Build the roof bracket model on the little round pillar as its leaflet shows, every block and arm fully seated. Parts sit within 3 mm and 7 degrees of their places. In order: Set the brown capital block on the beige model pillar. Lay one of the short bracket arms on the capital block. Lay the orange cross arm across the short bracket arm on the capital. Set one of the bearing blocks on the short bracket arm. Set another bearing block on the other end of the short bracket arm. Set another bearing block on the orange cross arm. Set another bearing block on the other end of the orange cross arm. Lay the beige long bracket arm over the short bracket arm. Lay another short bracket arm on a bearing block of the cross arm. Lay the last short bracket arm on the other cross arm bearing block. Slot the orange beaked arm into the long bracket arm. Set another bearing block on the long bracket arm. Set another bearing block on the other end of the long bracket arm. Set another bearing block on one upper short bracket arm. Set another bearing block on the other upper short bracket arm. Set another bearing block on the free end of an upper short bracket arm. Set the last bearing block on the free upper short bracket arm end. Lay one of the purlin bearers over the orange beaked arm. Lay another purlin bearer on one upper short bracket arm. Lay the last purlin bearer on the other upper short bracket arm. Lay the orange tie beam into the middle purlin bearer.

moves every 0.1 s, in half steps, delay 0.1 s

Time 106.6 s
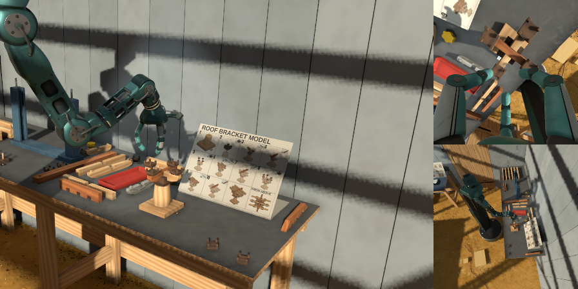C517 R449621609500600500459500409055t500464653i531518652m469518653e395596559

B532503579
R500502503 B534503583
B535503587
B536503587
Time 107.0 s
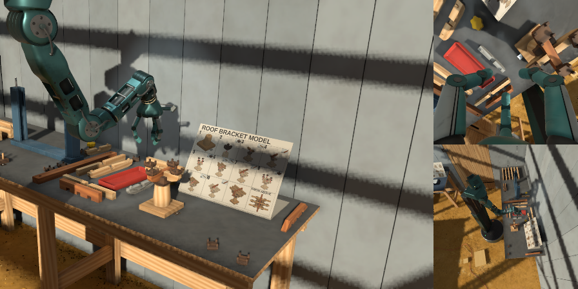C517 R440621635500600500479500402055t500464653i531518652m469518653e399596574

B536504590
B536504590
B536504587
B536504583
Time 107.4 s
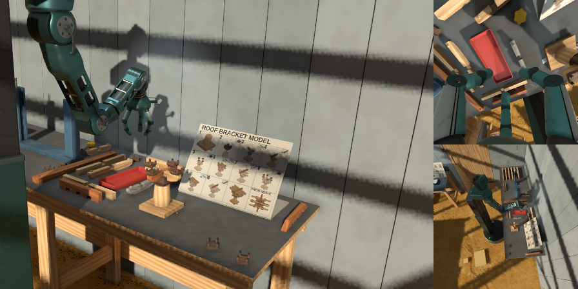C517 R424621662500600500504500400055t500464653i531518652m469518653e399596592

B534503579
B532503574
B529503568
B527503563
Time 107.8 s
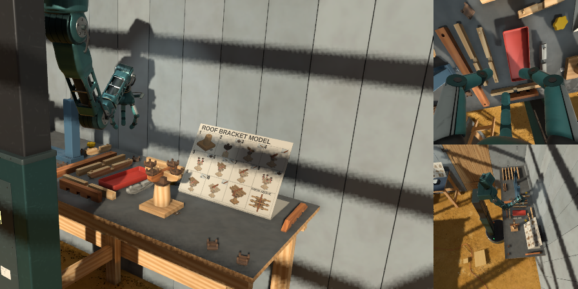C517 R404621683500600500526500404055t500464653i531518652m469518653e395596609

B523502554
B520502545
R502498499 B516502538
B512501529
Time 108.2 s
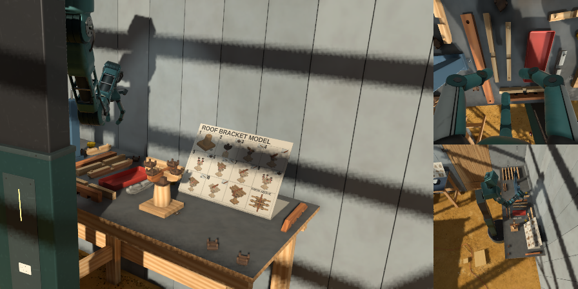C517 R386621695500600500542500409055t500464653i531518652m469518653e390596621

R502498499 B508501520
B504501510
R503500498
hold
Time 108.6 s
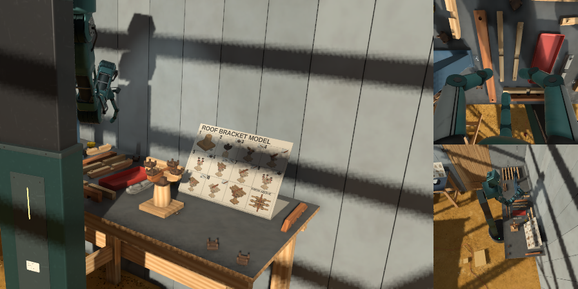C517 R380621698500600500547500412055t500464653i531518652m469518653e388595625

hold
hold
hold
R511528491500488500500t500501500m501499500 B500500500
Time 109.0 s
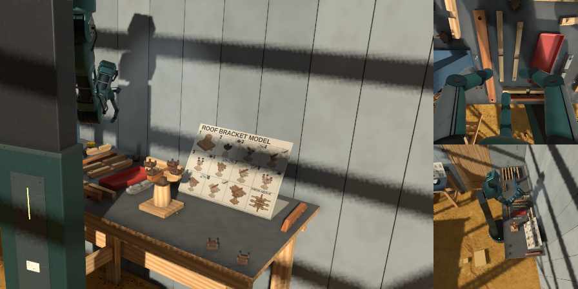C517 R380621698500600500547500412055t500464653i531518652m469518653e388596625

R522556483500478500500t500505499i495497499m506497499
R531576475500470500500t500502500i498499500m503499500
R534580476500468500500t500503499i497498499m504498499
R531584475500466500500t500499500i501500500m499500500
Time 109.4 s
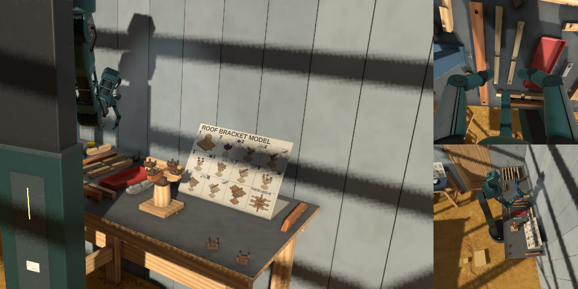C517 R384630695500600500558500419048t500468652i528516652m472516652e390598620

R528586478500466500500
R525586480500466500500
R522584485500470500500
R513574490500478500500i500500501
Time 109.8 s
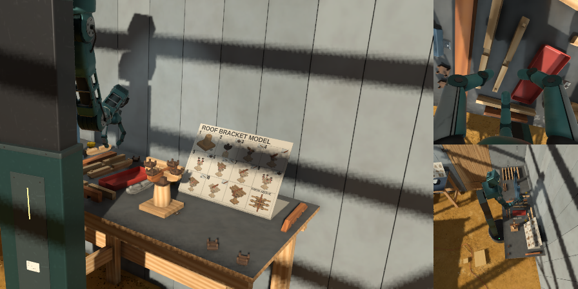C517 R390648690500600500576500435049t500467652i529517652m472516652e393600615

R505560496500486500500
R500534500
hold
R500500500
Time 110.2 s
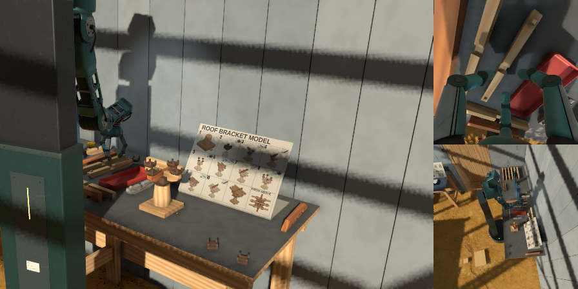C517 R392660689500600499583500444050t500467652i529517653m471516652e393599615

hold
R502504499
R500520500
R500540500501500502500
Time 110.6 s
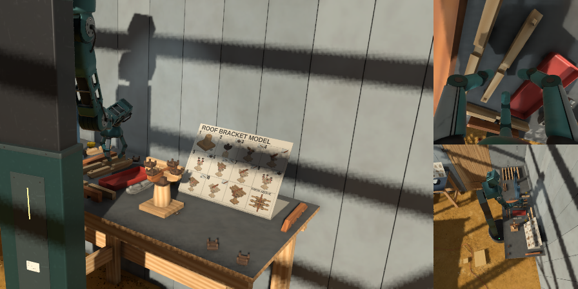C517 R392661689500600500583500444050t500467652i529517653m471516652e393599615

R501554502
R503558500
R500550500
R500540500
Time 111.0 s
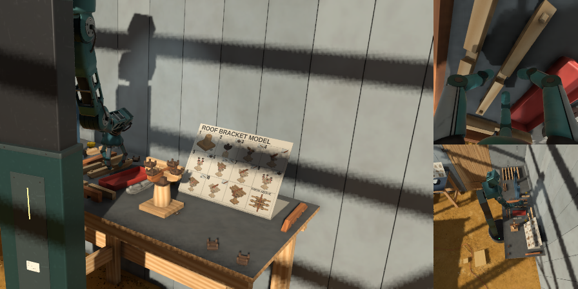C517 R392672689499600500583500444050t500467652i529517653m471517652e394599616

R500524500
hold
hold
hold
Rt500505500i495497500m504498500
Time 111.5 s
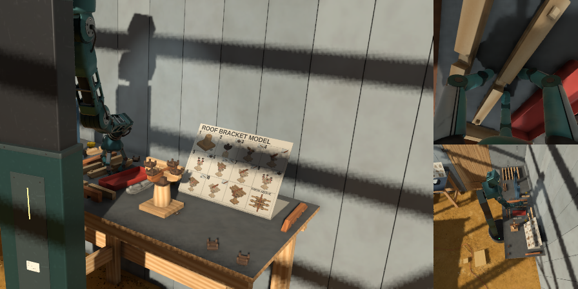C517 R392676689499600500583501444050t500467652i529517653m471517652e394598618

hold
Rt500505500i495497500m504498500
Rt500505500i495497500m504498500
Rt500505500i495497500m504498500
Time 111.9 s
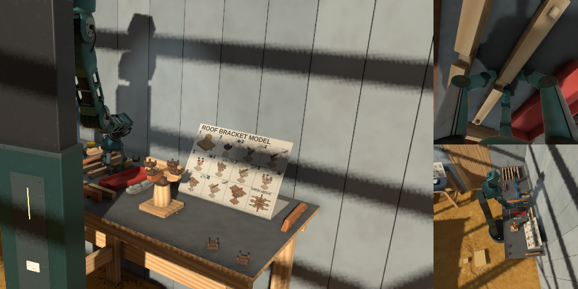C517 R392676689499600500583501444039t500472652i524514653m475514652e394598618

Rt500505500i495497500m504498500
Rt500505500i495497500m504498500
Rt500501500i495497500m504498500
Rt500499500i494497499m504498500
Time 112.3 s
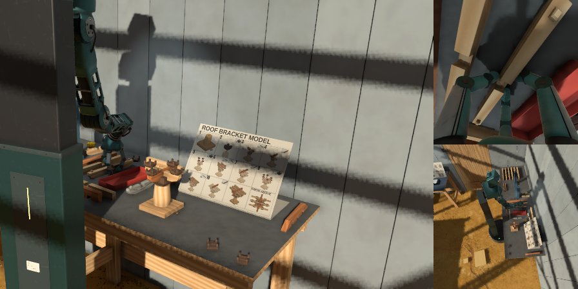C517 R392676689499600500583501444029t500477653i519511653m480512652e394598618

Ri493496499m504497500
Ri494496499m504497500
Ri499500499m505497500
Rm505497500
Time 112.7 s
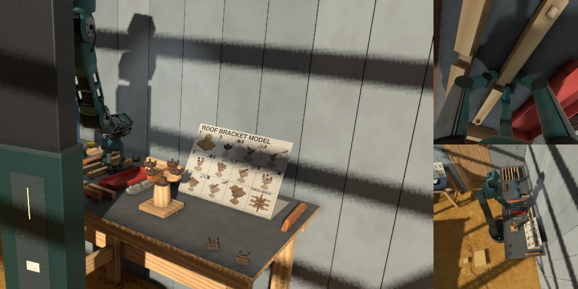C517 R392676689499600500583501444024t500474653i514508653m484509653e394598618

Rm505497499
Rm506497499
Rm506497499
Rm506497499
Rm506496499
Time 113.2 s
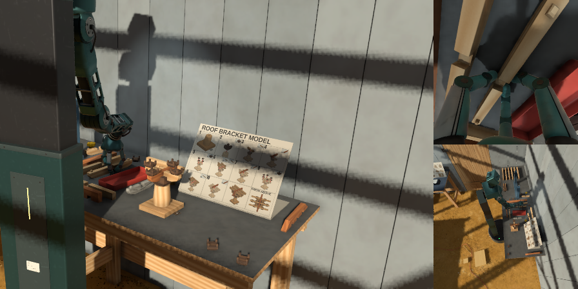C517 R392676689499600500583501444022t500474653i515509652m488507654e394598618

Rm507496499
Rm507496498
Rt500507498i496497498m507496496
Rt500512495i490494495m511493492
Rt500515494i487492493m515491490
